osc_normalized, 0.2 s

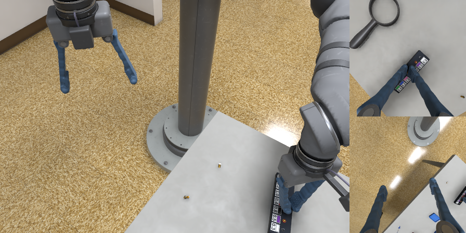R 504 -310 227, 0 0 -100, -8 100 0, 124. L 742 79 35, 17 2 -99, 10 -99 0, 3. Camera 925 -199 628, -61 7 -79, 11 99 0

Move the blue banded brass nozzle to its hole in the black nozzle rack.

[0.000, 0.000, 0.000, 0.000, 0.000, 0.000, -1.00, 0.000, 0.000, 0.024, 0.000, 0.000, 0.000, 0.95]
